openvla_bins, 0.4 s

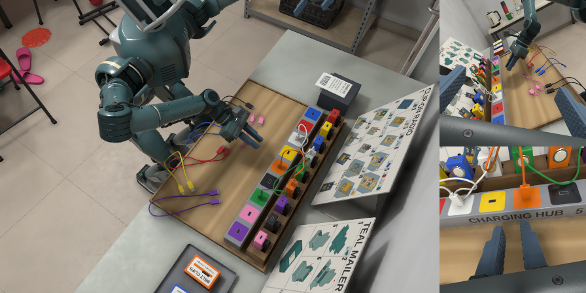R 120 -14 1193, 76 60 27, -42 76 -51, 20. L 299 -454 1228, -58 77 -27, -56 -13 82, 110. Base. Camera 1081, 0 -55 -84

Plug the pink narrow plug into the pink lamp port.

119 99 147 141 32 100 46 128 128 128 128 128 128 255 128 128 128
